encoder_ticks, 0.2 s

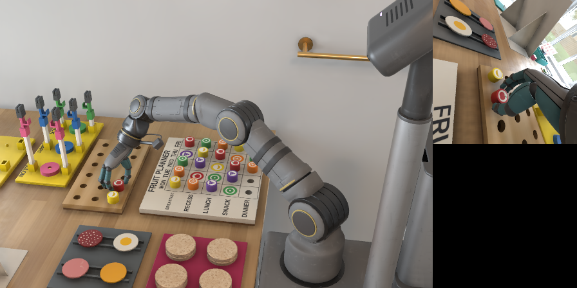R joints 35 52 8 57 33 65 -89, 583 -184 40, 0 0 -100, 70 72 0, 33, tips 13 17 104, 20 63 105, 6 63 105. Torso joints 506. Base. Camera 119 970 984, 14 -82 -56, -99 -16 -1
2441,2645,2139,2701,2421,2782,1036,33,13,17,104,20,63,105,6,63,105,506,0,0,2048

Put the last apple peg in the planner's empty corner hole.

2441,2648,2139,2702,2421,2779,1034,26,13,20,104,20,60,105,6,58,105,506,0,0,2048
